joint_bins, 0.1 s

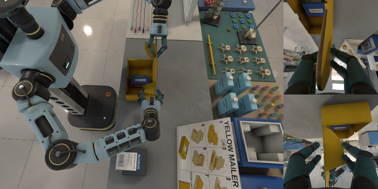R joints 87 55 -92 80 -32 67 12, 535 -149 164, -2 87 -50, -100 1 5, 53, tips 19 -35 131, 19 34 131, -19 37 131, -19 -34 131. L joints 106 30 -96 72 -41 68 37, 554 16 259, -3 -71 -70, 100 0 -4, 0, tips 19 4 131, 19 -8 131, -19 -8 130, -19 4 130. Torso joints 580. Base. Camera 514 -439 825, -3 39 -92, 100 6 -1

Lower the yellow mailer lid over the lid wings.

127 124 129 121 128 133 122 120 128 128 128 128 128 128 128 127 128 128 128 128 128 128 128 128 128 128 128 1 128 128 128 128 128 128 128 128 128 128 128 128 128 128 128 128
